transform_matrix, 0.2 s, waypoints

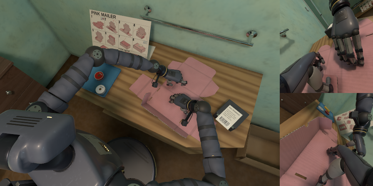R 531 -132 14, 7 4 -100, 10 99 5, 96, tips 14 -16 120, 21 106 124, 4 106 125, -13 107 122, -28 104 102. L 640 -51 24, 10 -19 -98, -46 86 -21, 30, tips 16 -16 107, 16 -78 107, 6 -43 74, -10 -40 66, -21 -39 60. Base. Camera 202 -248 945, 26 35 -90, 61 -78 -12
right matrix: -0.992 0.102 0.074 0.531 0.105 0.993 0.044 -0.132 -0.069 0.051 -0.996 0.014; gripper: 0.096; thumb: 0.014 -0.016 0.120; index: 0.021 0.106 0.124; middle: 0.004 0.106 0.125; ring: -0.013 0.107 0.122; little: -0.028 0.104 0.102
left matrix: -0.883 -0.460 0.097 0.640 -0.470 0.863 -0.187 -0.051 0.002 -0.210 -0.978 0.024; gripper: 0.030; thumb: 0.016 -0.016 0.107; index: 0.016 -0.078 0.107; middle: 0.006 -0.043 0.074; ring: -0.010 -0.040 0.066; little: -0.021 -0.039 0.060
base: 0.000 0.000 0.000

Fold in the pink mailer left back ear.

right matrix: -0.994 0.100 0.050 0.529 0.100 0.995 0.001 -0.134 -0.050 0.006 -0.999 -0.001; thumb: 0.015 -0.016 0.120; middle: 0.004 0.103 0.127
left matrix: -0.883 -0.460 0.095 0.642 -0.470 0.863 -0.187 -0.050 0.004 -0.210 -0.978 0.022; thumb: 0.016 -0.017 0.107; middle: 0.006 -0.043 0.075; little: -0.021 -0.039 0.059
